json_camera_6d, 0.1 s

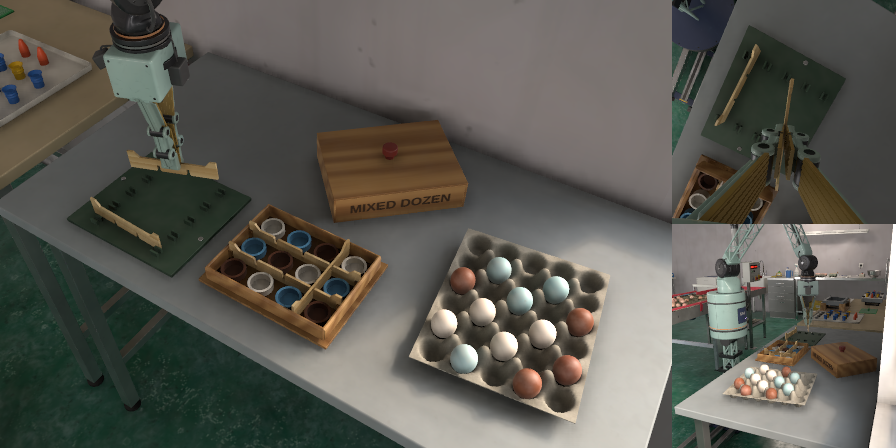R -300 -123 1181, 0 69 72, 21 -71 67, 3. Base. Camera 876, 1 -69 -72
{"arm": {"position": [-0.300, -0.123, 1.181], "rotation": [-0.977, -0.155, 0.149, 0.215, -0.708, 0.673], "gripper": 0.003}, "base": [0.000, 0.000, 0.000]}

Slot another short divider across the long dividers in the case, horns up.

{"arm": {"position": [-0.258, -0.107, 1.149], "rotation": [-1.000, -0.007, -0.009, -0.002, -0.723, 0.691], "gripper": 0.000}, "base": [0.000, 0.000, 0.000]}
